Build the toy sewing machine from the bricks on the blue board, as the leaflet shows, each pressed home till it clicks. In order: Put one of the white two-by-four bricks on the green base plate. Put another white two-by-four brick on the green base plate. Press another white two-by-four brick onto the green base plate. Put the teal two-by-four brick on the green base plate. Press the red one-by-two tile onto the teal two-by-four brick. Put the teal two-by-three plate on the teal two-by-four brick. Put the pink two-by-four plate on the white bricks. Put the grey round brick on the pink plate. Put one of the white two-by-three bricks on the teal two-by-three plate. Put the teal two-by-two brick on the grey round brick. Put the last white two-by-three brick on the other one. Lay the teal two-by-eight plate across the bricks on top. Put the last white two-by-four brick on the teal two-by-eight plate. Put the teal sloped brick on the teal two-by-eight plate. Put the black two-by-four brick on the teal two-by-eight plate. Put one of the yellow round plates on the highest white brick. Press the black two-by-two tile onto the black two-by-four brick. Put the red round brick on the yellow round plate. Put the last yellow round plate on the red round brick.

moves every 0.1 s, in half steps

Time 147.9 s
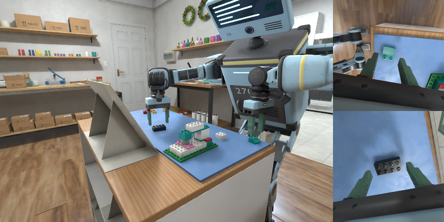C515 R489564447500600500407500463077e499514523 L586562406500600500410500457046e634500346

R500504500
hold
hold
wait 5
L500516500
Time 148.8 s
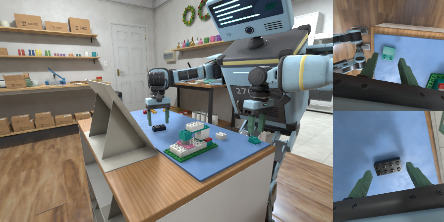C515 R489564447500600500407500463077e499514523 L586562406500600500410500457046e634500346

L500532500
R502500498 L500538500
L500532500
R500500500 L500524500
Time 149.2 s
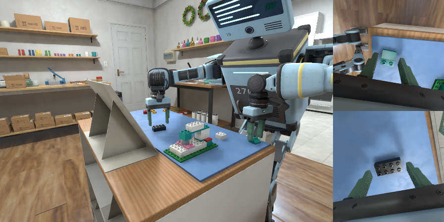C515 R489564446500600500407500463077e499514523 L586569406500600500410500457046e634504346

L500514500
L500506500
hold
hold
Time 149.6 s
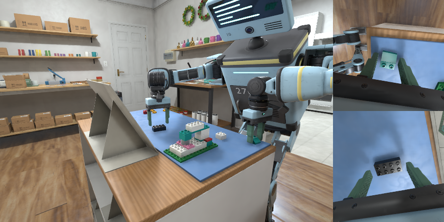C515 R489564447500600500407500463077e499514523 L586571406500600500410500457046e634505346

L500500500500500500460
L500500500500500500460
L500500500500500500463
hold
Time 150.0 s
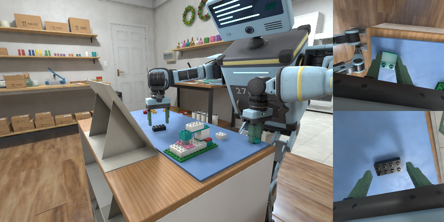C515 R489564447500600500407500463077e499514523 L586571406500600500410500457030e634505346

L500494500
L500482500
L490468497500506500500
L473456493500516500500
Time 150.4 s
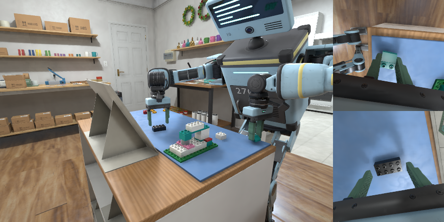C515 R489564447500600500407500463077e499514523 L585567406500600500409499458030e634503346

L459454490500526500500
L448460487500532500500e471470513
Re498492500 L440466488500536500500
L438470486500536500500
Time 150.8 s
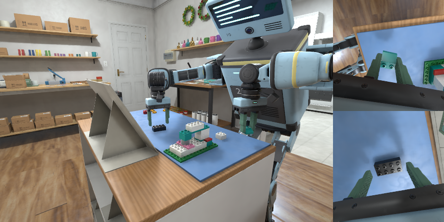C515 R489564447500600500407500463077e499513523 L575558403500600500402500480030e628497348

R500498500 L438470486500536500500
L438472486500536500500
L438472486500534502500
L440472486500534502500
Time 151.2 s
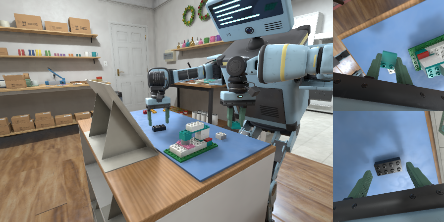C515 R489564447500600500407500463077e499513523 L562552400500600500400500506030e621495351

L440470486498536500500
L438470486498536500500
L438472486500536500500
L438474484500536500500
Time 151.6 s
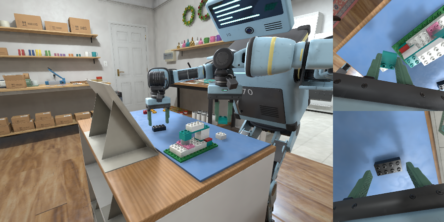C515 R489564447500600500407500463077e499513523 L548545397500600500405500532030e614493356

L436480484500536502500
L434486485500536502500
L434490485500536500500
L434490485498536500500
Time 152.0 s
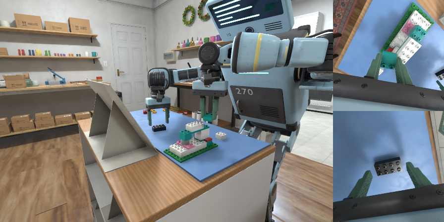C515 R489564446500600500407500463077e499513523 L534542394500600501418500557030e605492363

L434492485498536502500
L432492485500536502500
L434496486500530500500
L440504486498522500500
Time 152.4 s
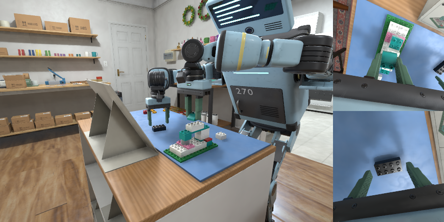C515 R489564446500600500407500463077e499513523 L520540391500600501434500575030e595492373

L457512490498514502500
L479516494
L494514497
hold
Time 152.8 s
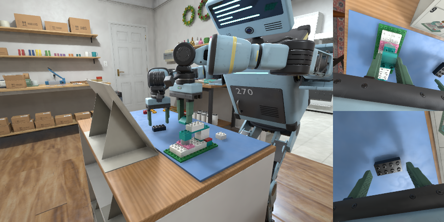C515 R489564446500600500407500463077e499513523 L514543389500600500439500579030e591494378

hold
hold
hold
L502506502500504500500
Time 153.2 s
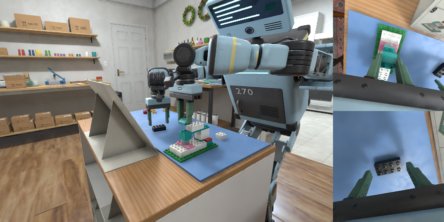C515 R489564447500600500407500463077e499513523 L514543389499600500439500579030e591494378

L502512504
L500522502500504498500
L500526500
L500524502500500500500
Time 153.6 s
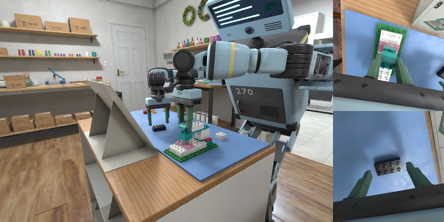C515 R489564447500600500407500463077e499513523 L515548390500600500441500581030e591496378

L502516502
L502512502
L502508500
L500508500
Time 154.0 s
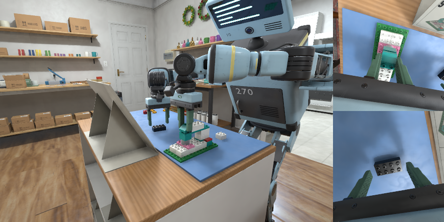C515 R489564447500600500407500463077e499513523 L515550390500600500441500581030e591498377

L500508500
L500512500
L500518500
L500522500
